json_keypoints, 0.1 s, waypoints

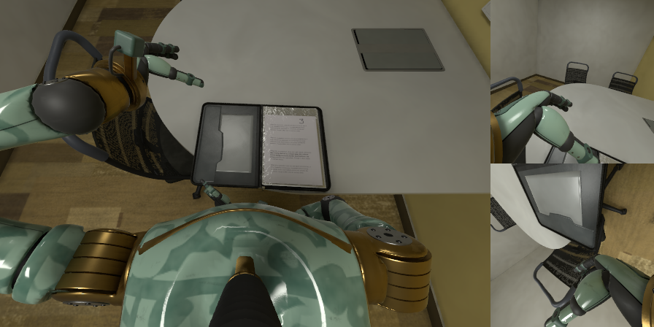R 242 112 167, 58 64 51, 37 35 -86, 61, tips 13 -11 103, 13 89 104, 5 36 62. L 399 110 414, 45 -70 -56, -83 -56 4, 81, tips 13 10 103, 18 -89 104, 3 -89 105. Camera 110 2 668, 36 0 -93, 0 -100 0
{"right": {"points": [172.3, 35.7, 105.9, 227.2, 98.2, 201.4, 256.8, 126.3, 131.9], "thumb": [12.7, -10.6, 103.2], "index": [13.2, 88.8, 103.9], "middle": [5.2, 36.4, 62.2]}, "left": {"points": [345.9, 194.3, 480.6, 357.9, 82.2, 415.7, 441.0, 138.7, 411.5], "thumb": [12.7, 10.3, 103.3], "index": [17.8, -89.0, 104.3], "middle": [3.4, -89.5, 105.3]}}

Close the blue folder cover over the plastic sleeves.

{"right": {"points": [156.5, 35.9, 101.4, 219.5, 97.0, 192.6, 247.6, 121.6, 121.1], "thumb": [12.6, -10.3, 103.3], "index": [13.8, 89.0, 104.3], "middle": [5.3, 37.1, 61.9]}, "left": {"points": [346.3, 193.5, 480.6, 358.5, 81.4, 415.6, 441.6, 138.0, 411.5]}}
